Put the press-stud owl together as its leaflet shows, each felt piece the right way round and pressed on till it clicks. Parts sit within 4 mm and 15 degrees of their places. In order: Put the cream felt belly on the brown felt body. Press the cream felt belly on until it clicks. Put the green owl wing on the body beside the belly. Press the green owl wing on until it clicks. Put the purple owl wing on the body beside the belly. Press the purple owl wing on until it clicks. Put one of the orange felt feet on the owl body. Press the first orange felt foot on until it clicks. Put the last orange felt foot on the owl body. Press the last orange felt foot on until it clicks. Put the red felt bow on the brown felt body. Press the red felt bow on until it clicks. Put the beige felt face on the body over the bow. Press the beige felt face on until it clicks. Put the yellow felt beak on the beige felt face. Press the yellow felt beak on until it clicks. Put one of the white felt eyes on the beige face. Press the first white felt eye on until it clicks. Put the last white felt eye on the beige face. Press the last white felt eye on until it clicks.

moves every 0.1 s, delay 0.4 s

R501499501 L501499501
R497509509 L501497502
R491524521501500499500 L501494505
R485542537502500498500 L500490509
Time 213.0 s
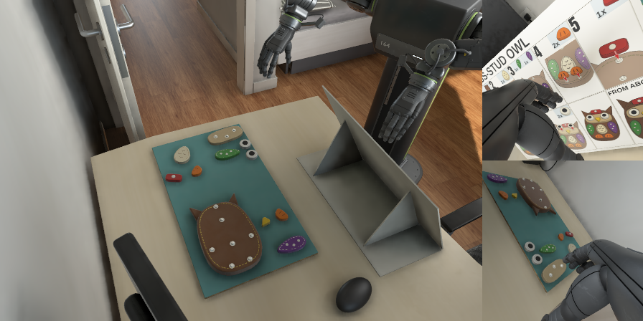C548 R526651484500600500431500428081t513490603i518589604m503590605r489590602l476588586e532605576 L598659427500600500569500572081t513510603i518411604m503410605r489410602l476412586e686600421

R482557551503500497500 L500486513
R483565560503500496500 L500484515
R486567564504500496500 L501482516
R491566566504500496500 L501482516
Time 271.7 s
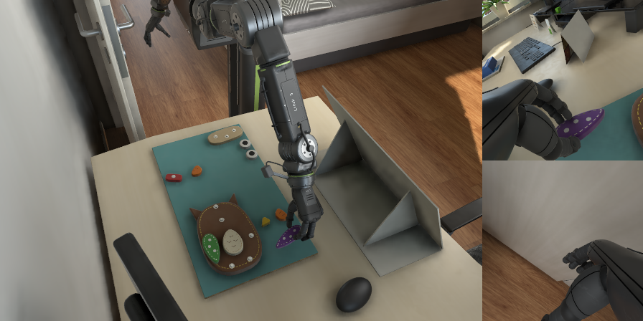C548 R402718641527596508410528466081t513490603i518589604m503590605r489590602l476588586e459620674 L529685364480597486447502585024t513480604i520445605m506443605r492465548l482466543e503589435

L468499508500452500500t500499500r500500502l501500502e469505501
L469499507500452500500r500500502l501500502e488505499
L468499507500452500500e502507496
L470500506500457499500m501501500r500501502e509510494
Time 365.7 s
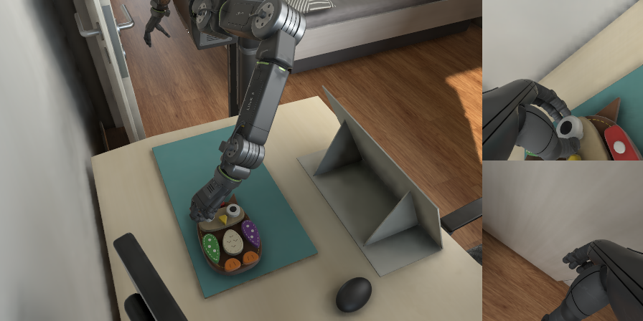C548 R402718641527596508410528466081t513490603i518589604m503590605r489590602l476588586e459620674 L477685375500600500585500553026t513480604i520442605m505441604r492465547l482465543e519595440

hold
L500500500t501490498i500505499m500505499r500499500
L500499500t500496500i500502500m500502500
Lt500501500i499500500m500500499r500501500
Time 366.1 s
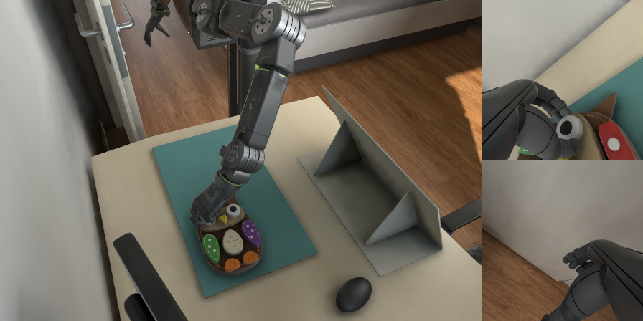C548 R402718641527596508410528466081t513490603i518589604m503590605r489590602l476588586e459620674 L477688375500600500585500553029t512482605i520441605m505440605r492465547l482465543e519598439

L500500500t500501500i499499500m500499500r500501500
Lt500501500i500498500m500498500
Lt500501500i500497500m500498500
L499495500t500505500i500495500m500495500r500500501l500500501
L499490500t500504500m500495500r500500503
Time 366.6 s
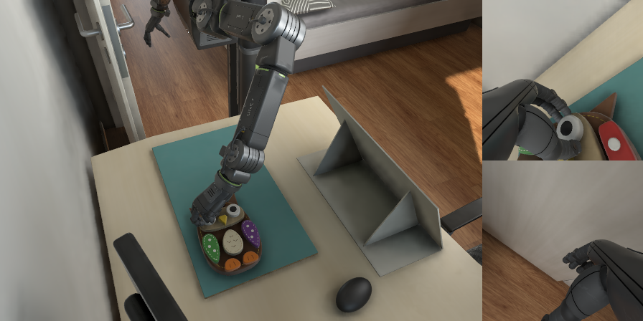C548 R402718641527596508410528466081t513490603i518589604m503590605r489590602l476588586e459620674 L477688375500600500585500553031t512483605i520440605m505440605r492464547l482465543e519597439

L500485500i500497500m500497500r500499504l500502504
L500484501t501500500r500501505l500501503
L500488501r500501503l501501504
Lr500500502l501501503
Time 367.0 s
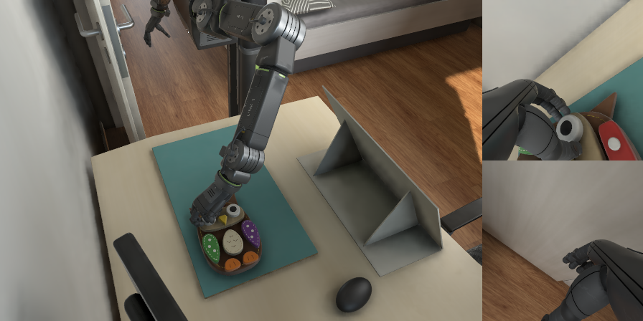C548 R402718641527596508410528466081t513490603i518589604m503590605r489590602l476588586e459620674 L477688375500600500585500553037t512486605i520437605m505437605r492465547l482465543e519597439

Lr500500502
hold
Lr500500502l500500501
Ll500500501
